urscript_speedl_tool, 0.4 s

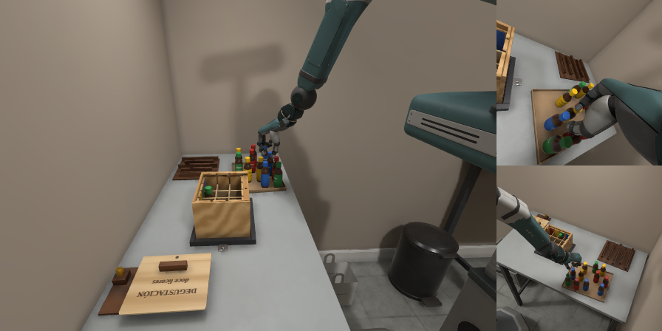R 68 317 786, 0 100 0, -75 0 67, 14, tips 15 26 124, 16 68 126, 6 43 74. Base. Camera 1254, 0 42 91, 100 1 0

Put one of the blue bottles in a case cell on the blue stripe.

speedl(in_tool([0.018, 0.012, 0.045, 0.01, -0.01, -0.04]), a=5)
rq_move(218)
set_thumb([0.000, 0.000, 0.000])
set_index([0.000, 0.000, 0.000])
set_middle([0.000, 0.000, 0.000])
set_base([0.000, 0.000, 0.000])
